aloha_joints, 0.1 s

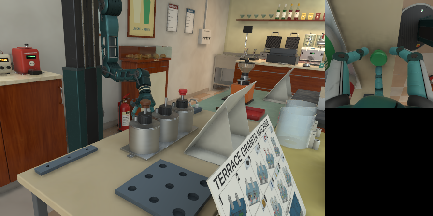R joints 21 -6 105 -18 -62 -152, 375 -142 823, 0 0 -100, -70 71 0, 58, tips 0 -37 152, 32 19 153, -33 19 153. Torso joints 759. Base. Camera 855 -1142 1246, -35 89 -29, 93 38 5
[0.359, -0.107, 1.824, -0.309, -1.088, -2.651, 0.39, 0.000, -0.037, 0.152, 0.032, 0.019, 0.153, -0.033, 0.019, 0.153, 0.759, 0.000, 0.000, 0.000]

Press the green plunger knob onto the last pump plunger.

[0.360, -0.107, 1.827, -0.308, -1.088, -2.651, 0.35, 0.000, -0.033, 0.153, 0.027, 0.016, 0.153, -0.028, 0.016, 0.153, 0.759, 0.000, 0.000, 0.000]
